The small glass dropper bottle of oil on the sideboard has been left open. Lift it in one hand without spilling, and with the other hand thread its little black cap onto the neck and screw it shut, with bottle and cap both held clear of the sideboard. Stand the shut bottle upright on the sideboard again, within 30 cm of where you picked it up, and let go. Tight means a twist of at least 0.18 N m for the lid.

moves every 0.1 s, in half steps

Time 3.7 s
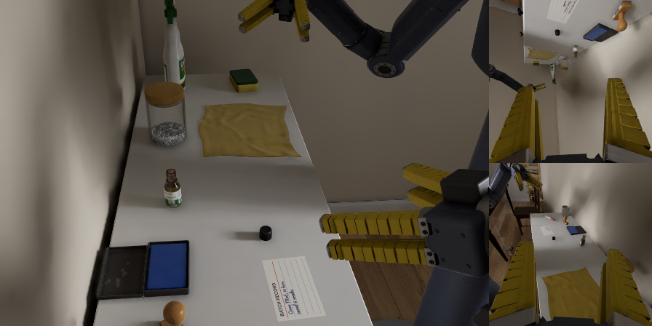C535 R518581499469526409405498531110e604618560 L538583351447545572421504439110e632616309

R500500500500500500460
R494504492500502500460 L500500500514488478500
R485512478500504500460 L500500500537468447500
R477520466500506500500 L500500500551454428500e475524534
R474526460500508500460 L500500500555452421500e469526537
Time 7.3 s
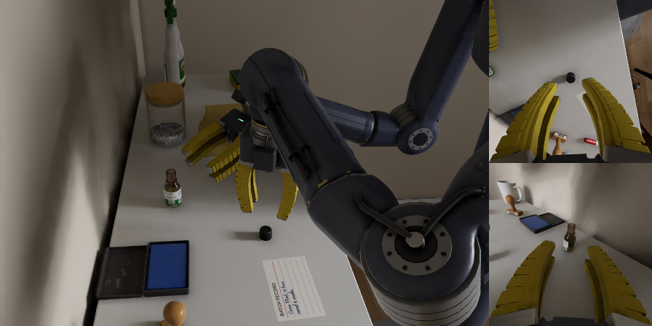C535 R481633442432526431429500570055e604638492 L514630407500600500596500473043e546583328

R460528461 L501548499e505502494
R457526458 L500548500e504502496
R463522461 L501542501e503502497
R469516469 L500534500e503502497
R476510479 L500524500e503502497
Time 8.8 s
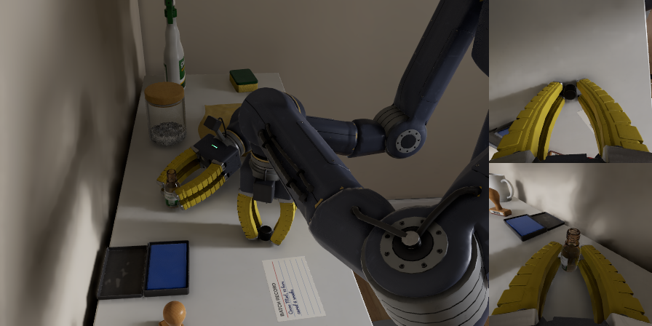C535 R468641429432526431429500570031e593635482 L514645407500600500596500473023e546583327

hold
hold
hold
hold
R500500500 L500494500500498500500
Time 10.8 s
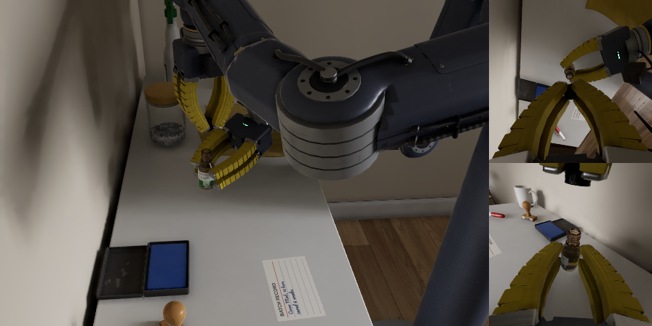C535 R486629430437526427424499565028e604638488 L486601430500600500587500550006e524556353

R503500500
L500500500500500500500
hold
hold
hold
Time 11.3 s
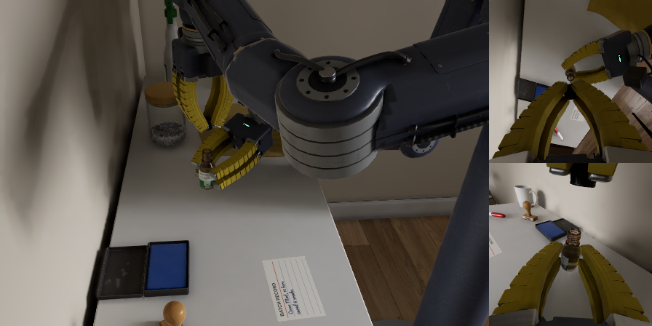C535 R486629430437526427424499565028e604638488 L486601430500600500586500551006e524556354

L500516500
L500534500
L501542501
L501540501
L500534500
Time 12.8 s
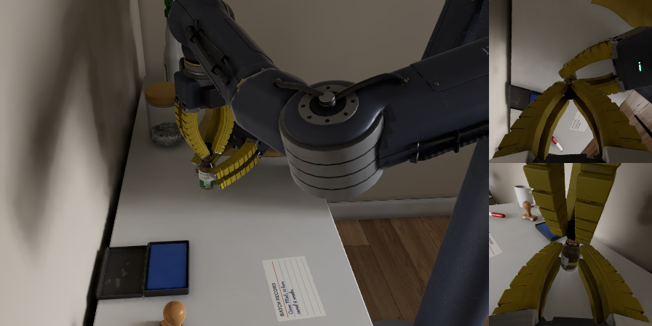C535 R486629430437526427424499565028e604638488 L486616430500600500586500550006e526563354

L501510501
L501508501500506500500
L500504500500534500500
L500502500500568500500
L500502500500592500500
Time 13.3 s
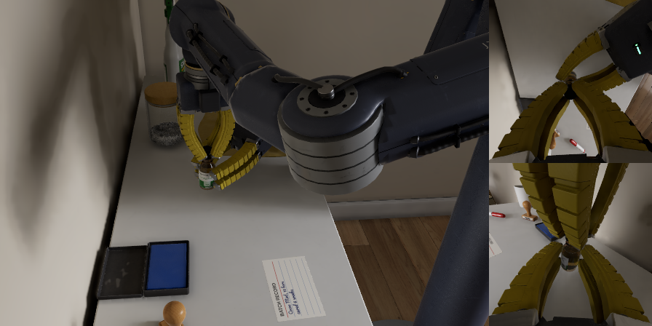C535 R486630430437526427424500565028e604638488 L486617431500600500598500518006e525561354

L500500500500604500500
L500500500500610500500
L500502500500610500500
L500502500500610500500
L500500500500610500500
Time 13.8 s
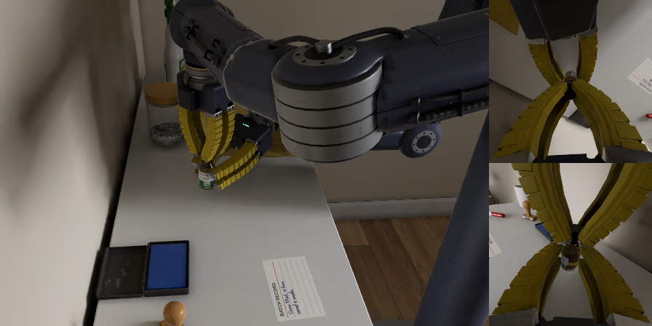C535 R486630430437526427424499565028e604638488 L486617431500600499566500425005e523551353

L500500500500612500500
L500502500500612500500
L500502500501610499500e497476500
L500500500501610499500e497478500
L500500500500612500500
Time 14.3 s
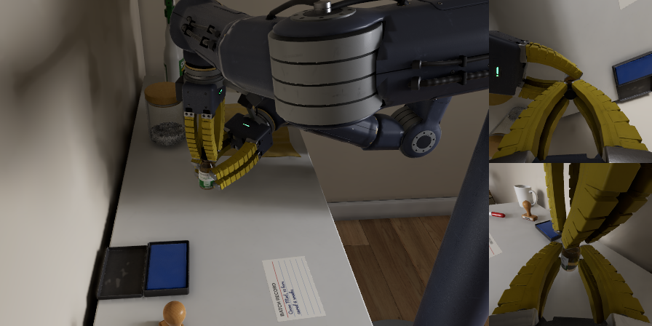C535 R486629430437526427424499565028e604638488 L486617430500600500469500405005e522542354

L500502500500612500500
L500502500501610499500
L500502500501610499500
L500500500500612500500
L500500500500612500500
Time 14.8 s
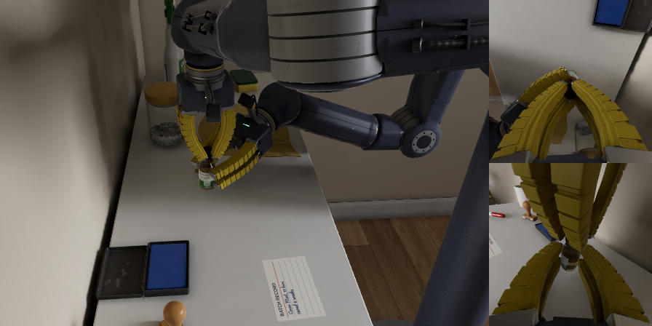C535 R486629430437526427424500565028e604638488 L486617431500600500402500480005e521534355

L500500500500610500500
L499502499500610500500
L500502500500612500500
L500500500500610500500
L500500500500606500500
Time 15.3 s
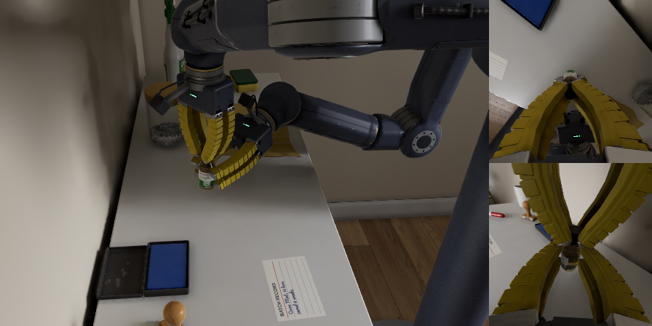C535 R486629430437526427424499565028e604638488 L486617431500600500432500573005e520528357

L500500500500598500500
L499500499500582500500
L500500500500562500500e500498500
L500500500500536500500
L499500499
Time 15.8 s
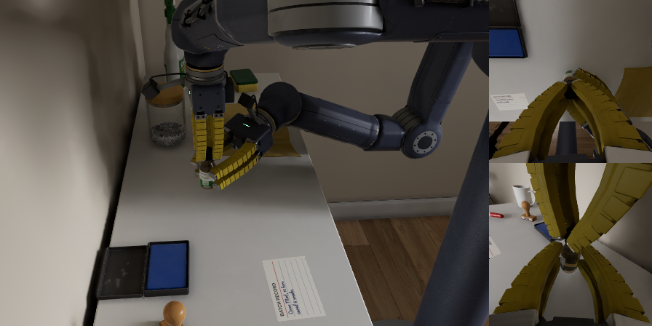C535 R485629430436526428425499566028e605638487 L486618431500600500481500598005e520525358

hold
hold
L499500499500502500536
hold
hold
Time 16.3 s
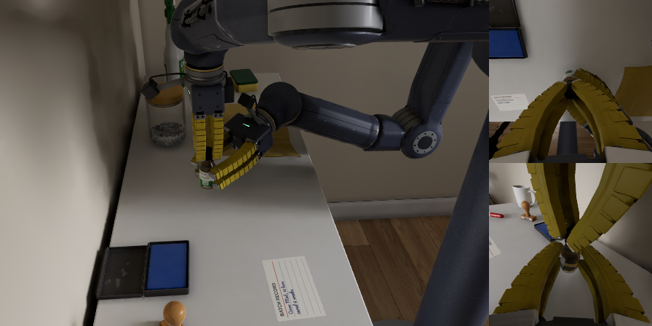C535 R485629430436526428425500566028e605638487 L486618431500600500481500598005e520525358

hold
hold
R500500500500498500500
R500500500
hold
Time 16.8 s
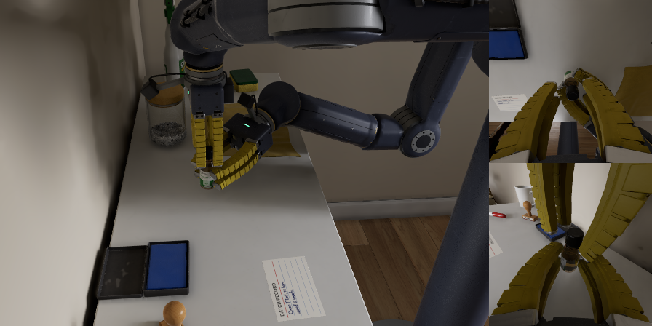C535 R486629430438526426424500565028e604638488 L486618430500600500482500598043e520525358

R500508500 L501486499
R500524500 L504462496
R500534500 L508440485
R500536500 L517430472
R500530500 L529434456
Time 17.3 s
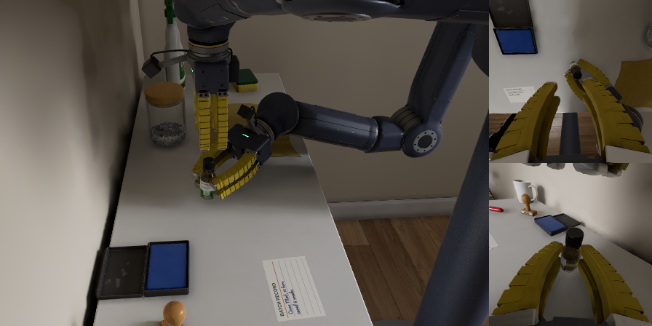C535 R485636430438526426424500565028e605638489 L489604426500600500482500598043e522517353

R501526501 L535446443
R500520500 L536462439
R500516500e505500491 L538474440
R500510500500500500529 L529486456
L513494479
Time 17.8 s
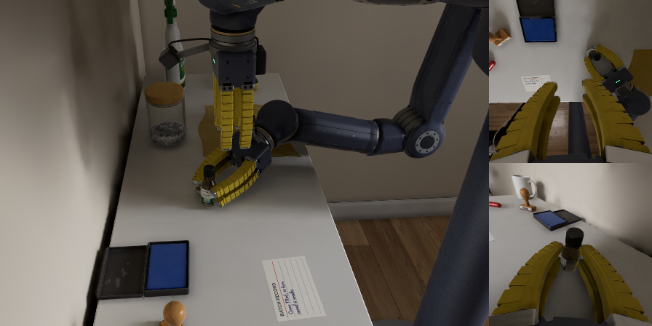C535 R486640430438526426424499565028e606638488 L498596412500600501482499598043e528509337

hold
hold
hold
hold
hold
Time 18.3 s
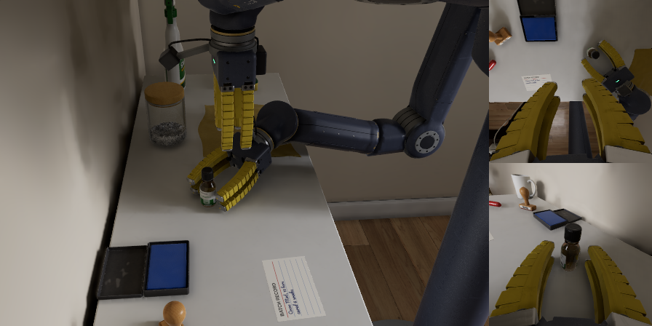C535 R486641430438526426424500565057e607638488 L498596412500600500482500598043e528508337

hold
hold
hold
R516492518
R533480538
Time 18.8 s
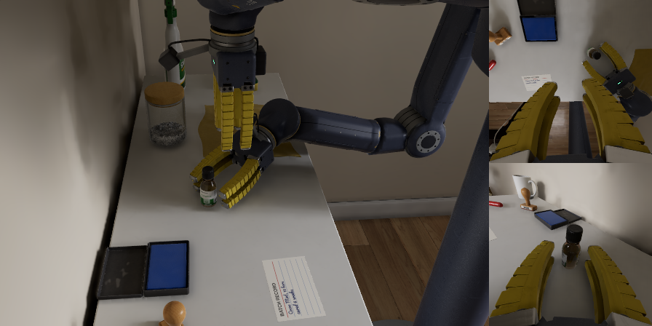C535 R487640431438526426424500565057e608639489 L498596412500600500482500598043e528508337

R545470551
R548462554
R544458550
R535460539
R520474523
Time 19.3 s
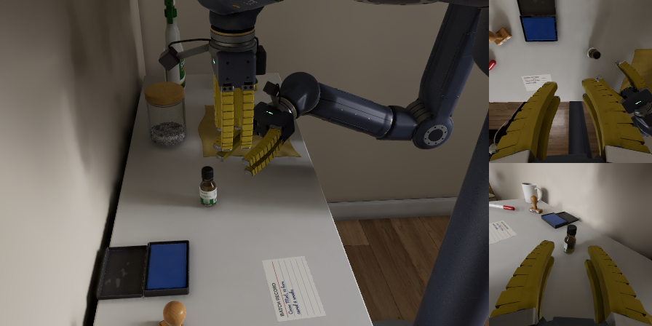C535 R499629445437526427424500565057e617640501 L498596412500600500482500598043e528508337

hold
hold
hold
hold
hold
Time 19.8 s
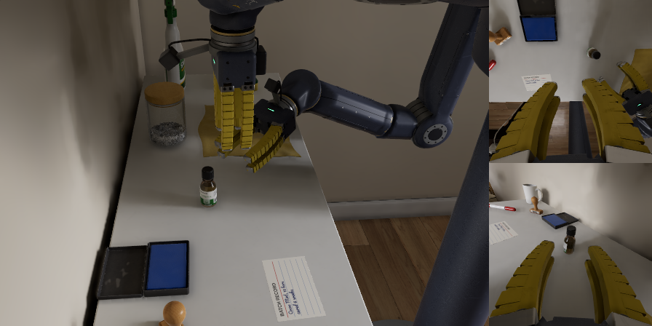C535 R499629446438526426424500565057e617640502 L498596412500600500482500598043e528508337

hold
hold
hold
hold
hold
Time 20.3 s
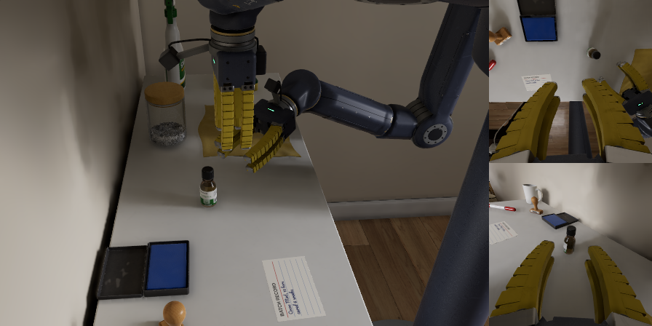C535 R499629446438526426424500565057e617640502 L498596412500600500482500598043e528508337

hold
hold
hold
hold
hold
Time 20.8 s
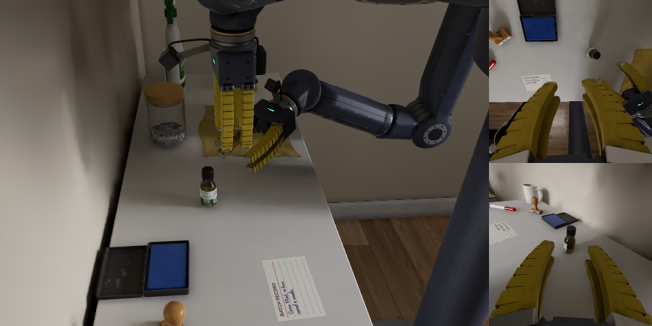C535 R499629446438526426424500565057e617640502 L498596412500600500482500598043e528508337

done
